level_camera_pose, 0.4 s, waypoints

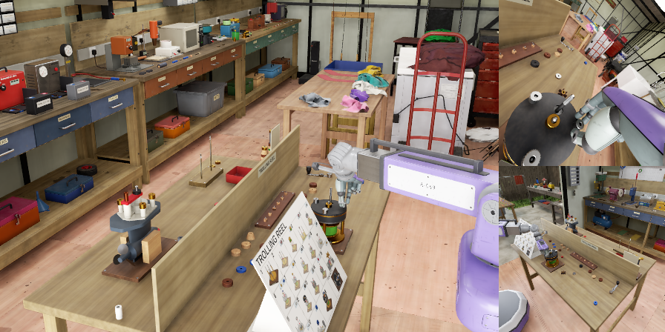R 314 762 1642, 0 100 -1, 43 1 90, 18, tips 16 31 122, 23 65 123, 5 63 122, -8 29 65, -17 31 56. Base. Camera 907, 0 36 93, 100 0 0
R578691660500600499543501590018t500500500i500500500m500500500r500500500l500500500 B500500500

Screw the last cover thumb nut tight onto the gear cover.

R579691660500600499457501590019t500499500m500501500r500500506l500499506
